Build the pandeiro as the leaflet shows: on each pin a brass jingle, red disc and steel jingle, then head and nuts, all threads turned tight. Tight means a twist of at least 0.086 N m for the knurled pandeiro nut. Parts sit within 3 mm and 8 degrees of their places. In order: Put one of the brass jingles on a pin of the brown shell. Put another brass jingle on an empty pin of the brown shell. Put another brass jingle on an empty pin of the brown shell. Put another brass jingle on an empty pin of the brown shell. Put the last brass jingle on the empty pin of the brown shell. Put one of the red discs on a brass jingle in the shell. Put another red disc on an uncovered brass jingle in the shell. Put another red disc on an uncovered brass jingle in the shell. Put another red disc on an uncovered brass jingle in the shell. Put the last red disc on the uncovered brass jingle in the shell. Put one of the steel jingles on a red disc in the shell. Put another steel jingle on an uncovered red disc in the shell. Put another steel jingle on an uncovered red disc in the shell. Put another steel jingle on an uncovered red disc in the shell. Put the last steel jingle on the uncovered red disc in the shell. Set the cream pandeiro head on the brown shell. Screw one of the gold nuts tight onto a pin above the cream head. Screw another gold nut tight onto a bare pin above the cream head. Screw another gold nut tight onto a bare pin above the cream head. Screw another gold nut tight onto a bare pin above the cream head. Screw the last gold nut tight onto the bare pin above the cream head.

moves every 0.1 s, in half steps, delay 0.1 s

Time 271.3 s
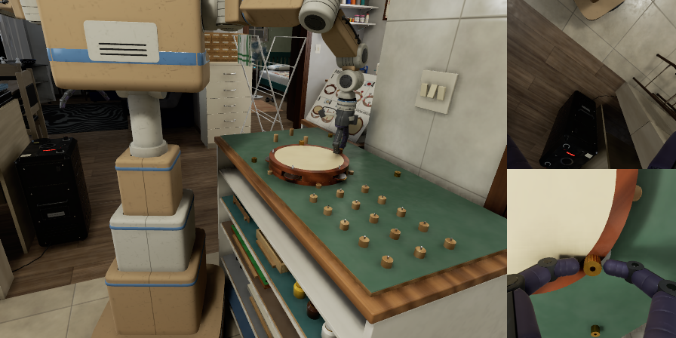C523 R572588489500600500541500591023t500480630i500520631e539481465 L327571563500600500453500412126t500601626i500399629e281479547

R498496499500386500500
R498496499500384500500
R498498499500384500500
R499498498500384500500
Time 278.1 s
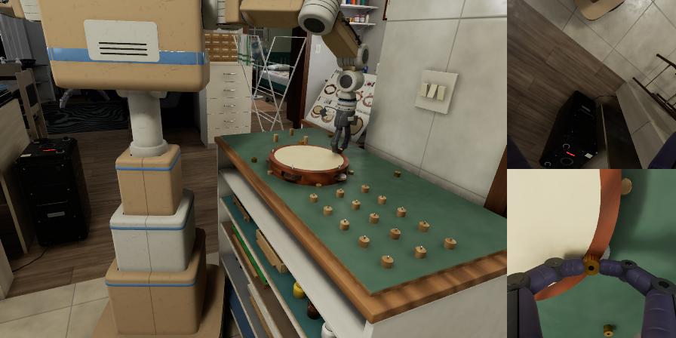C523 R573588489500600500566500575011t500486629i500513631e538483464 L327571563500600500453500412126t500601626i500399629e281479547

R498496499500520500500
hold
hold
Rt500513492i500478485
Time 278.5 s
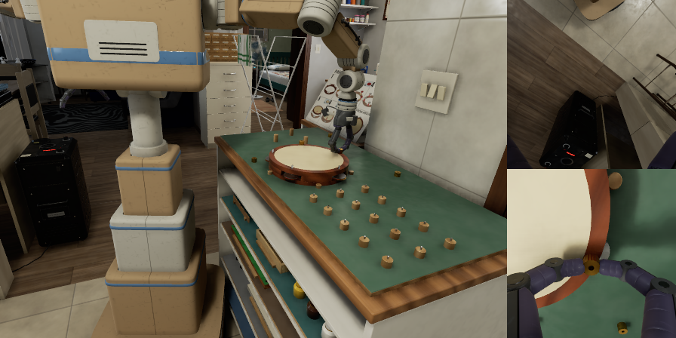C523 R573588489500600500574500567011t500486629i500513631e538484463 L327571563500600500453500412126t500601626i500399629e281479547

Rt500505498i500491496
Rt500499500i500501500
Rt500497500i500503500
Rt500495500i500505500
Rt500491500i500508499
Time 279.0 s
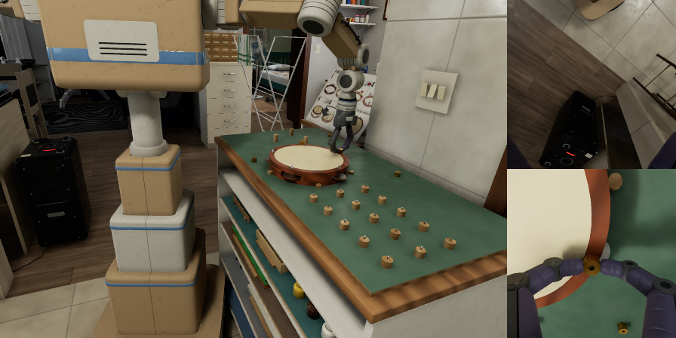C523 R572588489500600500574500567015t500484630i500515631e538484464 L327571563500600500453500412126t500601626i500399629e281479547

R499498498t500494500
Rt500497500i500504500
Ri500501500
Rt500501500
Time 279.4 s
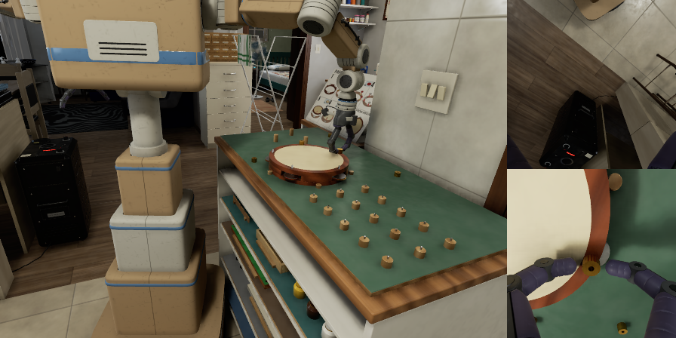C523 R572588489500600500574500567029t500477630i500522631e538484464 L327571563500600500453500412126t500601626i500399629e281479547

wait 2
R498494499
R498484499
R499472498
R499460502499494498500
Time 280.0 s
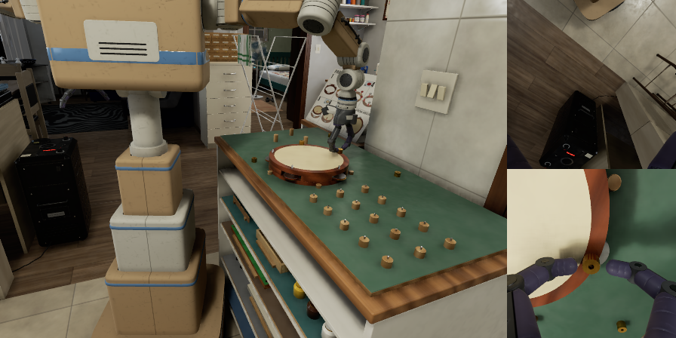C523 R573585489500600500574500567028t500478630i500522631e538483463 L327571563500600500453500412126t500601626i500399629e281479547

R499456511499484498500
R502466527501458498500
R505482546501434498500
R508494562501414496500
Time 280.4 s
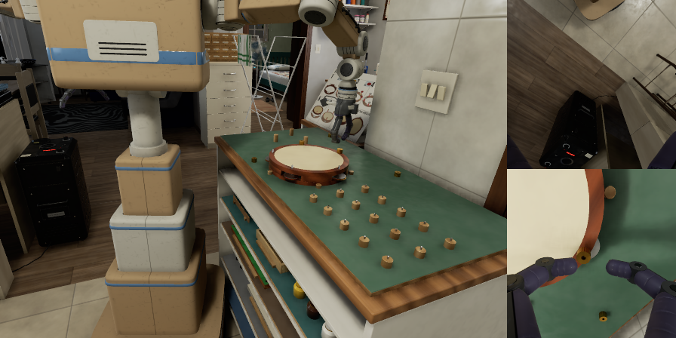C523 R573579495501600501553499585028t500478630i500522631e539477465 L327571563500600500453500412126t500601626i500399629e281479547

R508498571500404494500
R509498579500400492500e525494549
R510498589499400490500e528500559
R511500601499422490500e529504569
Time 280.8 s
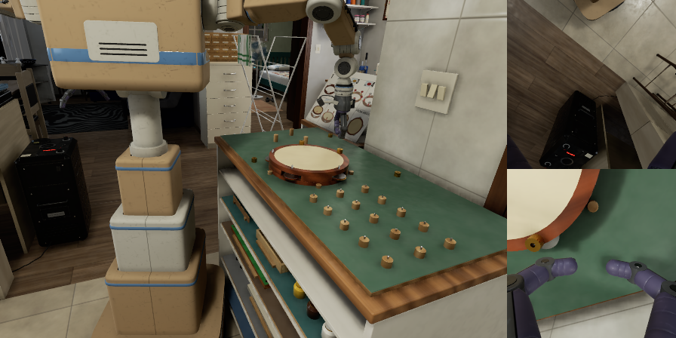C523 R575579509505600502495498600028t500478630i500522631e543476473 L327571563500600500453500412126t500601626i500399629e281479547

R514500613499446490500e530512581
R514502619501472489500e526524582
R516502625503490491500e522528589
R515504621503500491500e515530594
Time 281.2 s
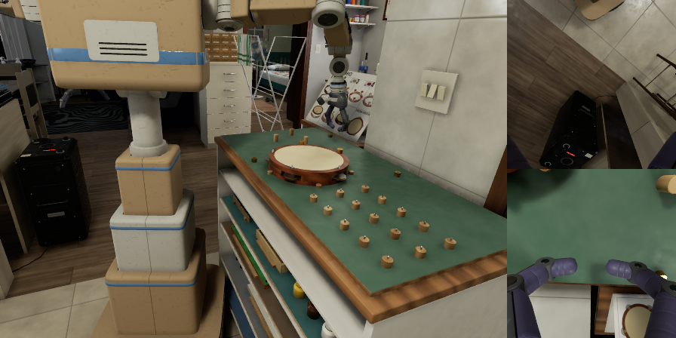C523 R579580532511599504462500593028t500478630i500522631e549478488 L327571563500600500453500412126t500601626i500399629e281479547

R513504623503500491500
R512506619505500490500
R512512611505500490500
R507530588
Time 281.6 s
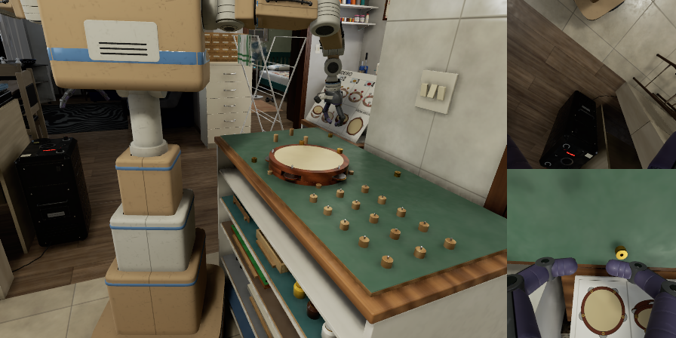C523 R582582557516598507462500593028t500478630i500522631e551484508 L327571563500600500453500412126t500601626i500399629e281479547

R501548560502500493500
R498546528
R496534507
R497516497
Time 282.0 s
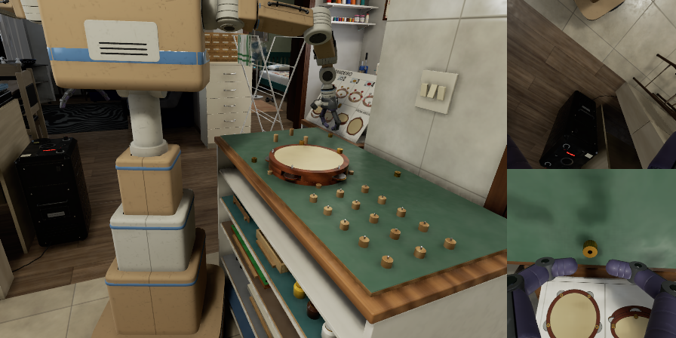C523 R583592569519598507462500593028t500478630i500522631e549491523 L327571563500600500453500412126t500601626i500399629e281479547

hold
hold
hold
hold
R501510496500502500500
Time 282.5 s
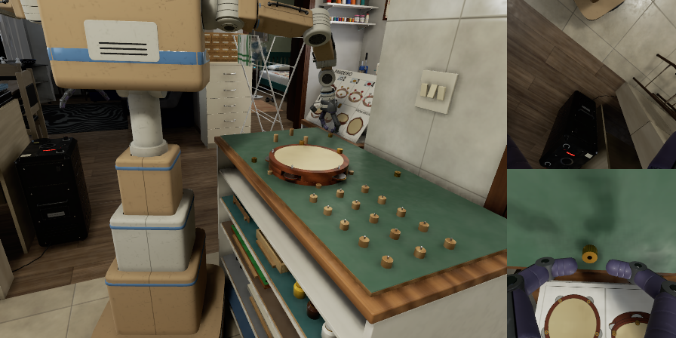C523 R583592569520598508462500593028t500478630i500522631e549491524 L327571563500600500453500412126t500601626i500399629e281479547

R503520495
R503526497501502502500
R504524499
R502514499
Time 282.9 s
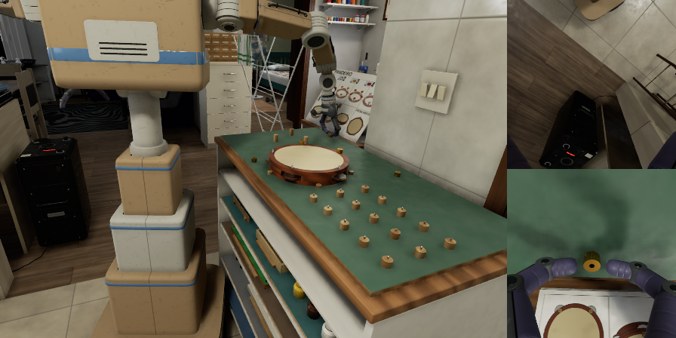C523 R584597568519598507463500593028t500478630i500522631e548494526 L327571563500600500453500412126t500601626i500399629e281479547

R499502498
hold
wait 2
Rt500505500i500494500
Rt500501499i500497499
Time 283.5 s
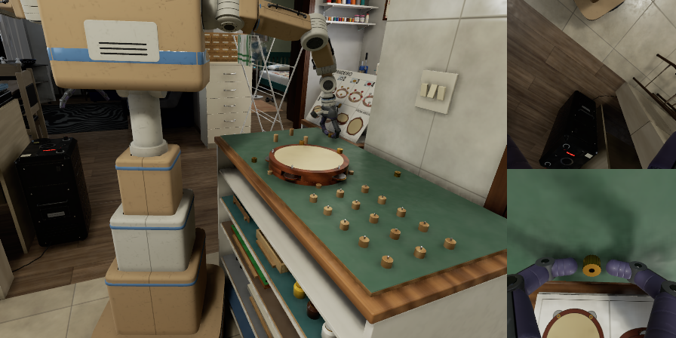C523 R584599568519598508463500593028t500478630i500522631e547495527 L327571563500600500453500412126t500601626i500399629e281479547

Rt500507497i500488495
Rt500503500i500495500
hold
Rt500499500i500498500
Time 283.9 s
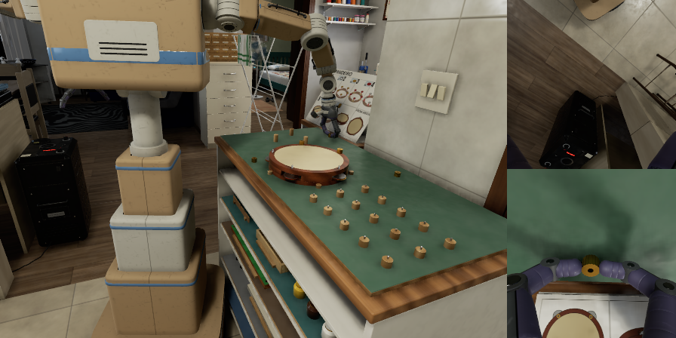C523 R584599569519598508463500593015t500483629i500514629e547495527 L327571563500600500453500412126t500601626i500399629e281479547

Rt500507496i500486492
Rt500514491i500478484
Rt500515491i500478484
Rt500517490i500475483
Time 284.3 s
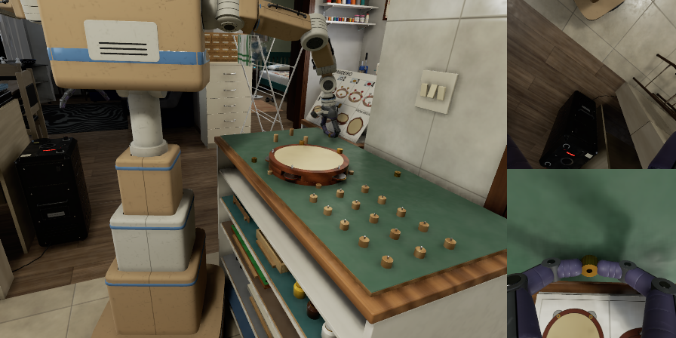C523 R584599569519598508463500593012t500484628i500512628e547495527 L327571563500600500453500412126t500601626i500399629e281479547

Rt500517490
Rt500517490
R498494499t500516491i500476483
R498484499t500514491i500477484
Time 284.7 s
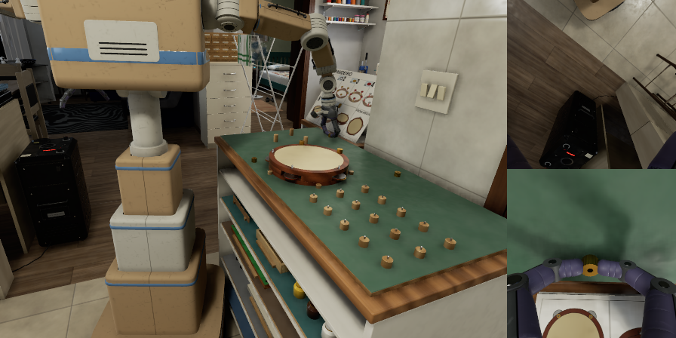C523 R584598568519598508463500593011t500485629i500513630e547495527 L327571563500600500453500412126t500601626i500399629e281479547

R495466497t500513492i500479486
R485436492t500512494i500481488
R471416486t500511494i500482489
R447416476t500510494i500483489
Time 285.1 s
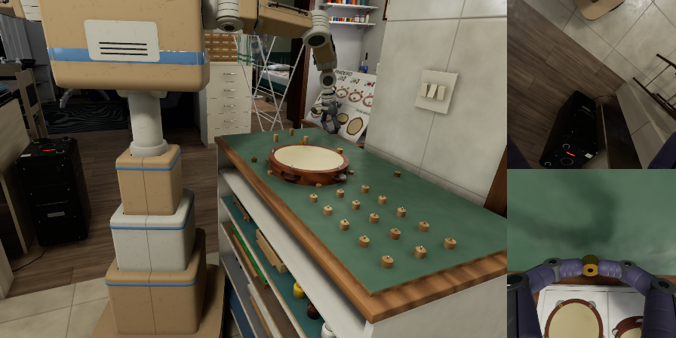C523 R582590568519598508463500593011t500485629i500513630e550489520 L327571563500600500453500412126t500601626i500399629e281479547

R424432468t500510495i500483490
R401460467t500509495i500484490
R384482476
R385494500
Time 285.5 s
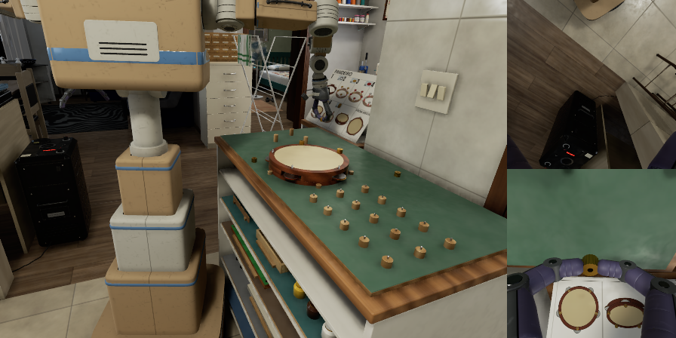C523 R569579563519598508463500593011t500485629i500512630e551484511 L327571563500600500453500412126t500601626i500399629e281479547

R401498525
R431500533
R457498525
R479498513
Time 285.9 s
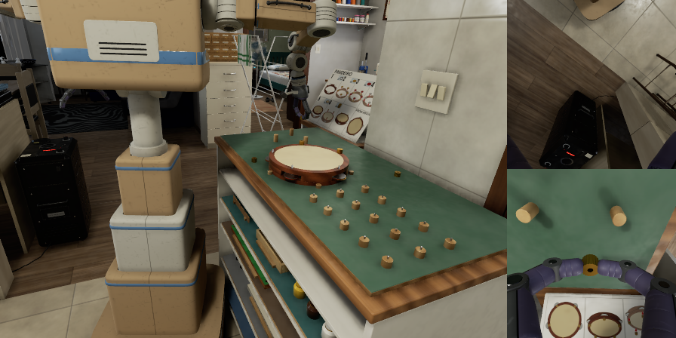C523 R550579567519598508463500593011t500485629i500512630e550486516 L327571563500600500453500412126t500601626i500399629e281479547

hold
hold
hold
B499500500
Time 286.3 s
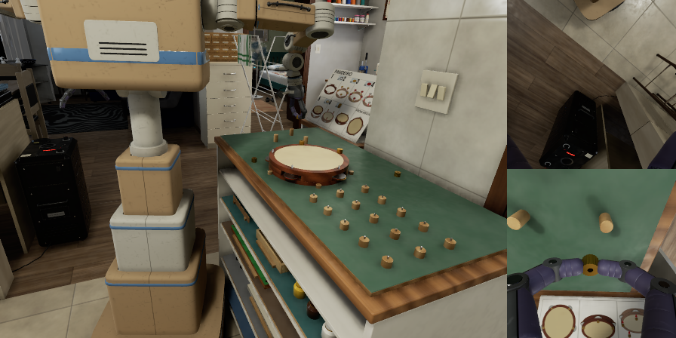C523 R547579568519598508463500593011t500485629i500512630e550487518 L327571563500600500453500412126t500601626i500399629e281479547

B493497498
B482493496
B469488492
B457483489
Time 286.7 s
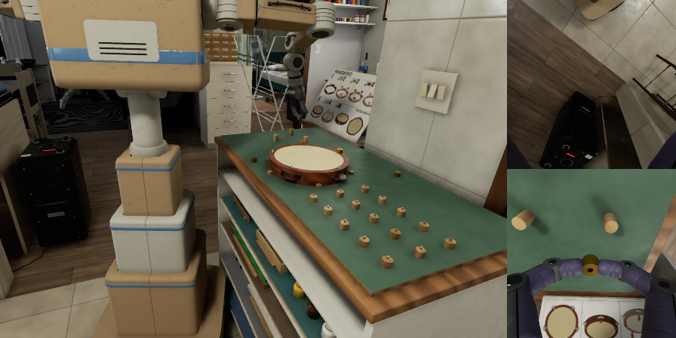C523 R549579566519598507464500593011t500485629i500512630e551487514 L328571561501600500453500412126t500601626i500399629e282479545

B448479487
B442477486
B438476485
B441477486
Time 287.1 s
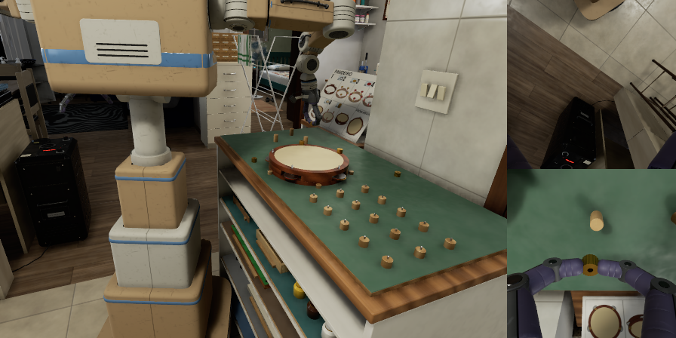C523 R561579535519598507468500595011t500485629i500512630e563487481 L340570540500600500449500414126t500601626i500399629e295479524

R497496503 B444478486
B450480488
B462485490
B473489493
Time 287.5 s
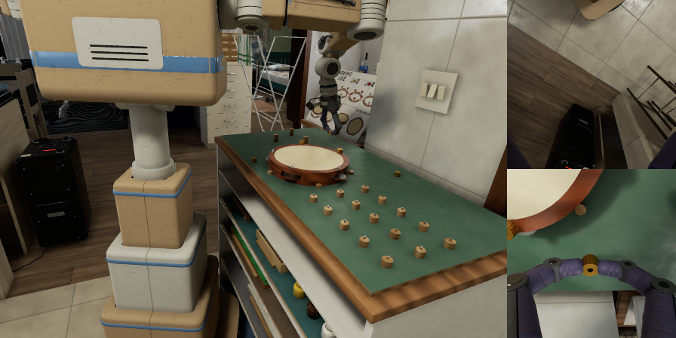C523 R572579508519598506471500596011t500485629i500512630e571487457 L351570521500600500446500416126t500601626i500399629e305479508

B487495497
R495496504499500498500 B492496498
B487493497
B475487494
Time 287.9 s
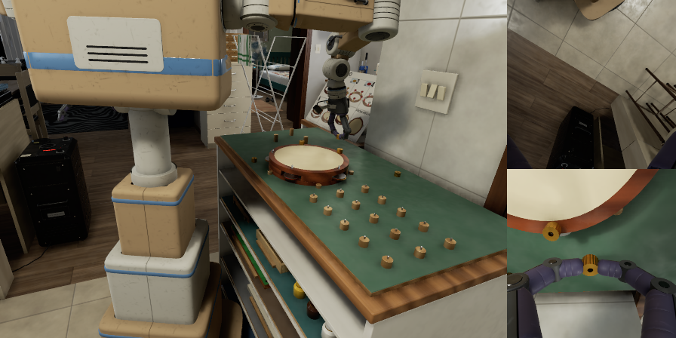C523 R574579501520598506472500596011t500485629i500512630e572487452 L353571516500600500445500416126t500601626i500399629e307479505

B464482491
B455477489
B449473488
B445471487
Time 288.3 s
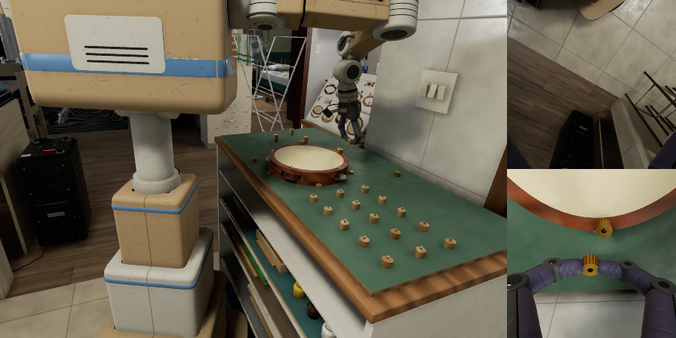C523 R581579484520598505474500597011t500485629i500512630e578486433 L361571504501600500443500418126t500601626i500399629e314479494

B444472486
B445472486
R498496499 B451475488
B459479490
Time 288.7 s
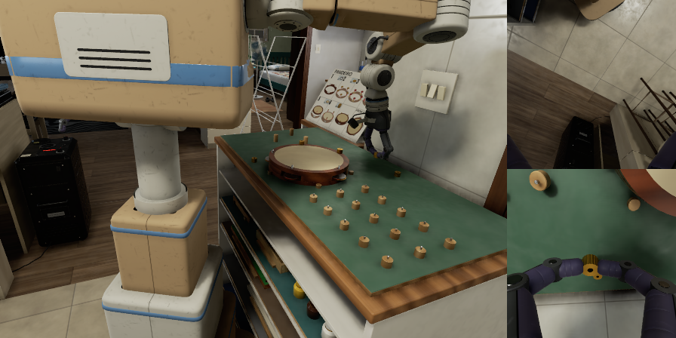C523 R593579455520598505478500598011t500485629i500512630e588487405 L374571483500600500440500420126t500601626i500399629e326479475

B468484492
B480490495
hold
hold
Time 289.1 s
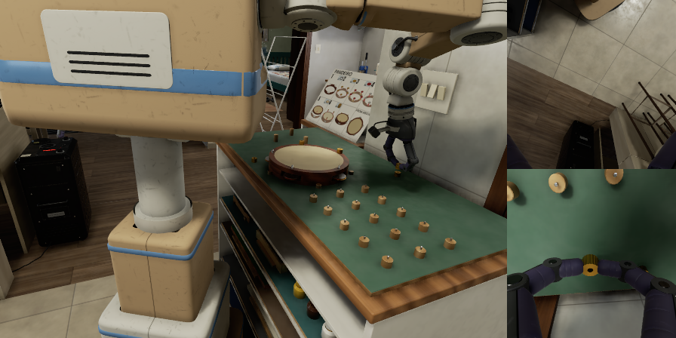C523 R599579436520598505480500598011t500485629i500512630e593487387 L381570469500600500438500421126t500601626i500399629e333479463

Rt500509496i500484489
hold
hold
hold
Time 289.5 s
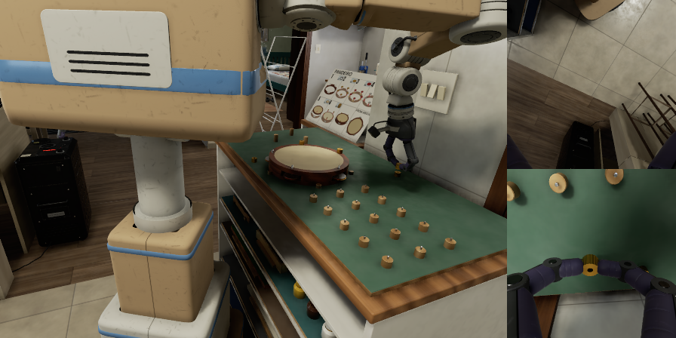C523 R599579437520598504480500598011t500485629i500512630e593487387 L380571471500600500438500421126t500601626i500399629e333479463

hold
hold
R496496501500498500500
R490496503498486499500
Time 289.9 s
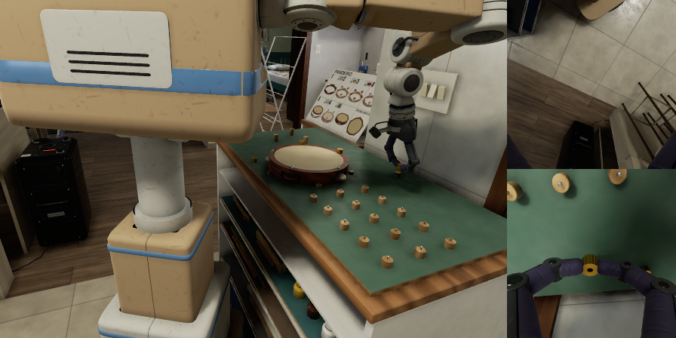C523 R599579437520598504480500598011t500485629i500512630e593487387 L381571470500600500438500421126t500601626i500399629e333479463

R481496508493470498500
R465498517485442498500
R451498525479416498500
R441498532477402499500
